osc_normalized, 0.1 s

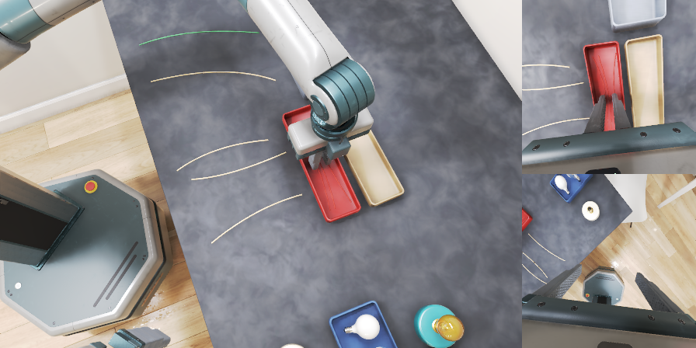R 599 13 236, 0 0 -100, 0 -100 0, 128. L 645 467 20, 0 0 -100, 63 78 0, 16. Camera 703 190 743, -19 26 -95, 86 50 -4

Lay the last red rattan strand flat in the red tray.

[0.000, 0.000, 0.000, 0.000, 0.000, 0.000, -1.00, 0.001, 0.001, 0.026, 0.000, 0.000, 0.000, 0.74]
